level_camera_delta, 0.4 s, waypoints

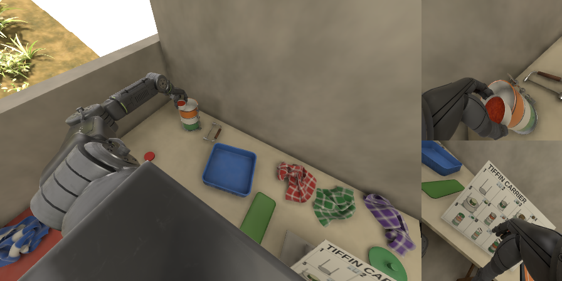R 333 558 -295, 0 100 0, 57 0 82, 81, tips 13 -10 103, 18 89 104, 3 90 105, -11 90 102, -24 88 86. L -162 525 617, 0 100 -1, -59 0 -80, 48, tips 13 -4 104, 20 -64 106, 5 -65 105, -8 -35 50, -18 -34 45. Base. Head 35 55. Camera 1546, 0 82 57, 100 0 0

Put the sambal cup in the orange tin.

R501500500500500500500 L527504544501500500486t500495500i500502499m500503499r500501501l500500500 B500500500
